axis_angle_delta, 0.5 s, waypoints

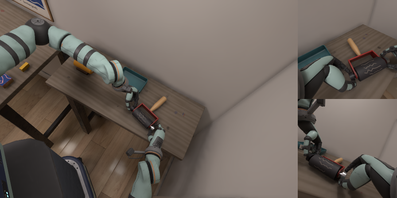R 580 2 846, 19 60 -78, 84 32 45, 14, tips 13 21 104, 13 59 105, 5 37 58. L 541 127 848, -17 -61 -77, -84 -32 44, 14, tips 12 -20 104, 14 -59 105, 5 -36 59. Base. Camera 348 -158 1616, 32 34 -89, 89 -44 15

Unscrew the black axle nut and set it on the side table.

right position: 0.5 0.2 0.0; rotation: -0.36 0.93 -0.01 50.3; gripper: 1.6; thumb: -0.1 0.1 0.0; index: 0.0 -0.1 0.0; middle: 0.0 0.0 0.3
left position: -0.6 -0.2 -0.1; rotation: 0.34 -0.94 -0.01 50.0; gripper: 1.7; thumb: 0.1 -0.2 0.0; index: -0.1 0.0 0.0; middle: 0.0 0.0 0.2
